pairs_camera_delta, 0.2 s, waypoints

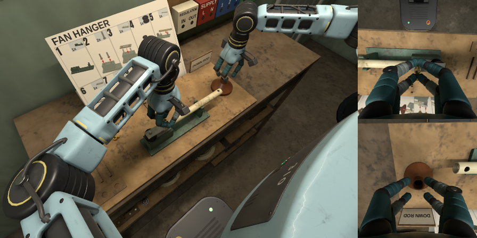R 181 -172 751, -4 53 85, -78 51 -36, 25, tips 19 -21 131, 19 21 131, -19 21 131, -19 -21 131. L -37 2 587, 1 60 80, -76 52 -38, 0, tips 19 6 130, 19 -5 131, -19 -7 131, -19 7 130. Base. Camera 625, 5 -54 -84

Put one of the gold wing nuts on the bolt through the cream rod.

R: position x=+0 y=+0 z=+0 grip=+1 thumb thumb_x=+0 thumb_y=+0 thumb_z=+0 index index_x=+0 index_y=+0 index_z=+0 middle middle_x=+0 middle_y=+0 middle_z=+0 ring ring_x=+0 ring_y=+0 ring_z=+0 | L: position x=+0 y=+4 z=+4 rotation rx=-0.2 ry=+0.2 rz=+0.0 thumb thumb_x=+0 thumb_y=-10 thumb_z=-5 index index_x=+0 index_y=+17 index_z=-9 middle middle_x=+0 middle_y=+17 middle_z=-9 ring ring_x=+0 ring_y=-17 ring_z=-9 | base forward=+0 left=+0 turn_left=+0.0
